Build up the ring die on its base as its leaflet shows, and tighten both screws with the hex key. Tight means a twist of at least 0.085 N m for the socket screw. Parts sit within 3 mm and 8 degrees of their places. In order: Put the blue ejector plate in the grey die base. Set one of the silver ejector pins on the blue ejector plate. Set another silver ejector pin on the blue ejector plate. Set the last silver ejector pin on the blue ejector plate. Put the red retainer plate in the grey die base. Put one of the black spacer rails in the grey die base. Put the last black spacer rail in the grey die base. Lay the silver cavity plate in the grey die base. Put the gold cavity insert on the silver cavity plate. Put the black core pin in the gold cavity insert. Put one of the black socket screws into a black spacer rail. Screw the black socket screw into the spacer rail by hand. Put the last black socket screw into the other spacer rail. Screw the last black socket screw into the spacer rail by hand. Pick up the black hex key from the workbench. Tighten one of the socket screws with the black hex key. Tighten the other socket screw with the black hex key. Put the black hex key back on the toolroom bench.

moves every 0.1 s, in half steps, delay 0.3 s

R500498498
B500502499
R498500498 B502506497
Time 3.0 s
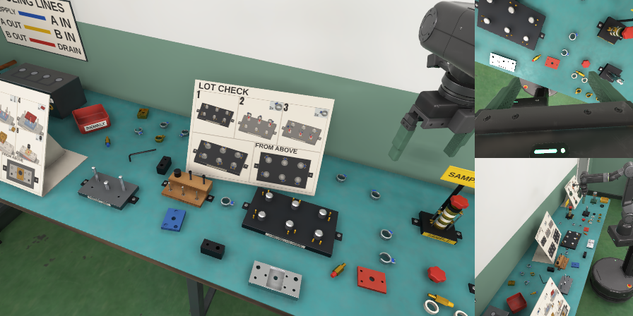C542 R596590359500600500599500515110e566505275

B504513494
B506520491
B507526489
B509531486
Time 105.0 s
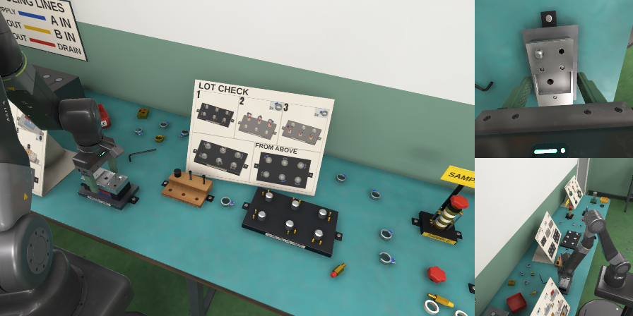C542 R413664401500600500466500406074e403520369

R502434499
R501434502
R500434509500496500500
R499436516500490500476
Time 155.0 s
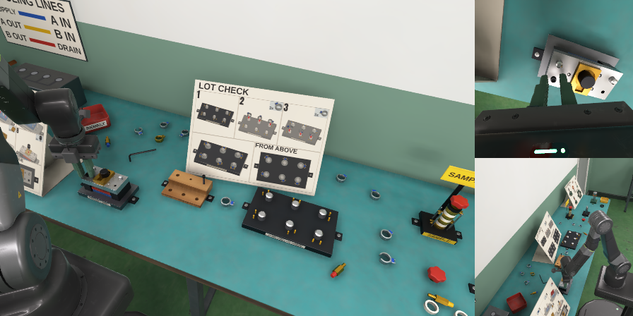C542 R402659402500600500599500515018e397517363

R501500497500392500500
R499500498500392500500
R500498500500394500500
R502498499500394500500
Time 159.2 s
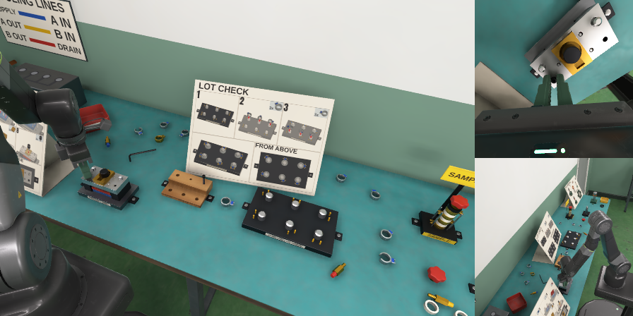C542 R402660402500600500547500412009e397517363

R501500497500520500500
R501500497500464500500
R502498499500418500500
R502498499500398500500
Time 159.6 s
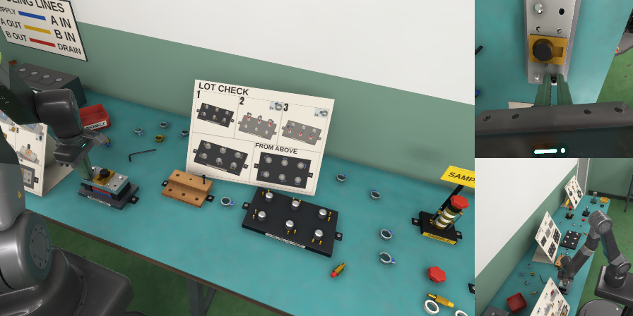C542 R402660402500600500481500402009e397517363

R502498499500394500500
R501500497500396500500
R501500497500396500500
R499498498500394500500
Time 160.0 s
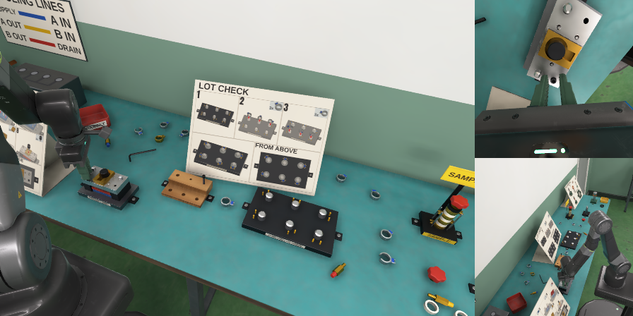C542 R402660402500600500529500404017e397517363

R500498500500394500500
R502500499500396500500
R502500499500396500500
R501498497500394500500
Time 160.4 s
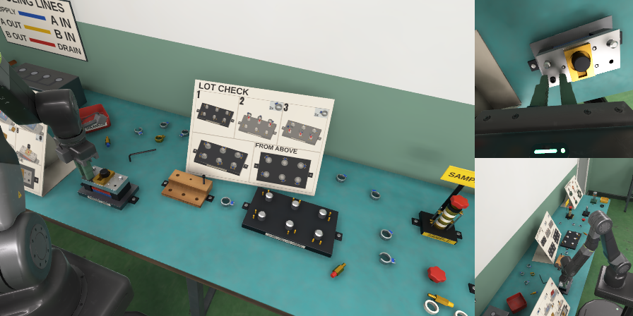C542 R402660402500600500584500445017e397517363

R501498497500394500500
R502500499500396500500
R500500500500396500500
R500498500501394502500
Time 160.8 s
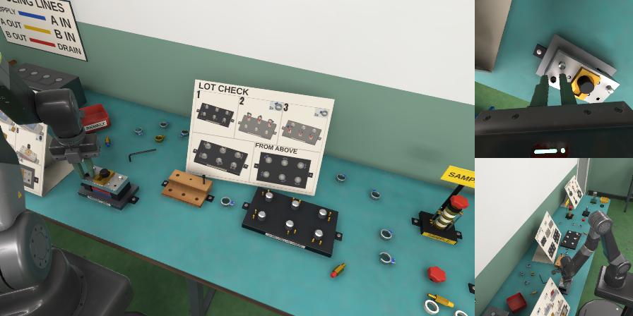C542 R402660402500600500595500531017e397517363

R501498497501394502500
R501500497500396500500
R502500499500396500500
R502498499500394500500
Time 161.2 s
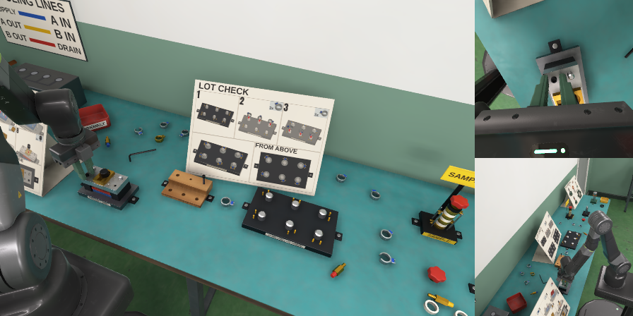C542 R402660402500600500544500590017e397517363

R502498499500394500500
R501500497500396500500
R501500497501396502500
R501498497501394502500
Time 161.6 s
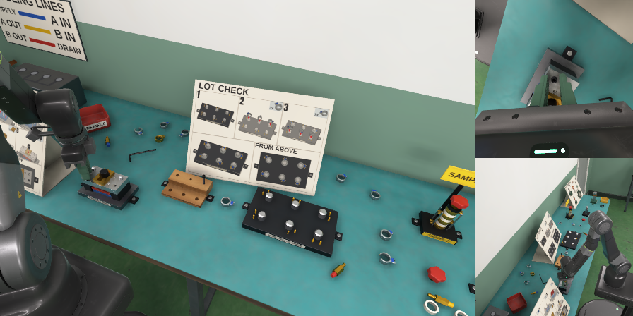C542 R402660402500600499466501594017e397517363

R500498500503402501483
R500500500502436499500
R502500499500472500500
hold
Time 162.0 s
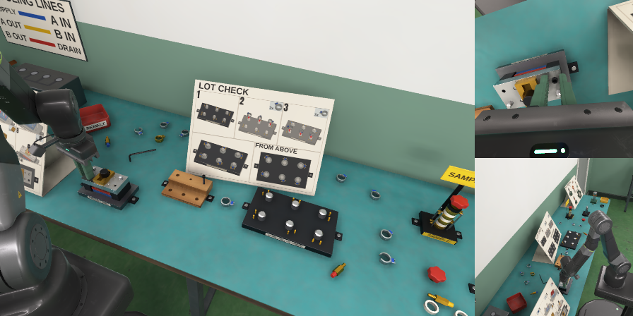C542 R402660402500600499409500542017e397517363

R501498497500498500500
hold
hold
hold
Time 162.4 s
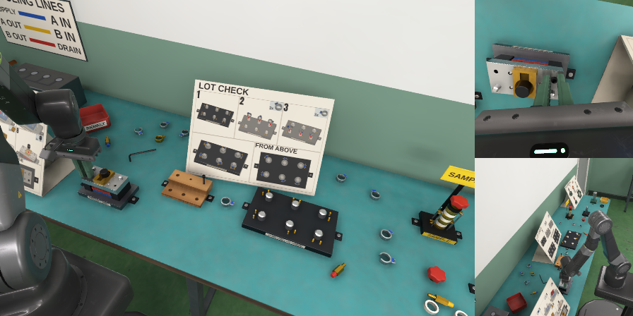C542 R402660402500600500401500513011e397517363

hold
R503498496500546500500
R503498496500590500500
R503498496500604500500
R503498496498606501500
